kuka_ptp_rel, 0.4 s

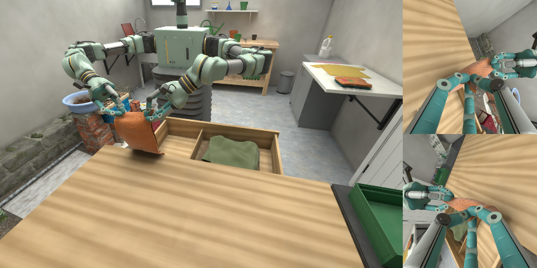R joints 88 33 -86 79 -72 46 -57, 656 -23 1057, 30 80 -52, -8 -52 -85, 0, tips 0 -4 145, 9 -2 146, -5 9 147. L joints 90 39 -86 81 -80 52 -54, 657 86 1058, 35 -72 -60, 12 -60 79, 2, tips 0 8 147, 9 -4 148, -7 -7 148. Torso joints 360. Base. Camera 1144 382 1358, -80 -19 -57, -24 97 1

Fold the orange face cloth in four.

R: PTP_REL {A1 -2.40, A2 -1.66, A3 1.30, A4 -4.02, A5 0.65, A6 -0.29, A7 -5.08}
R: GRIP(47.0)
L: PTP_REL {A1 -2.33, A2 -1.39, A3 0.85, A4 -3.19, A5 0.37, A6 -1.65, A7 -3.69}
L: GRIP(48.2)
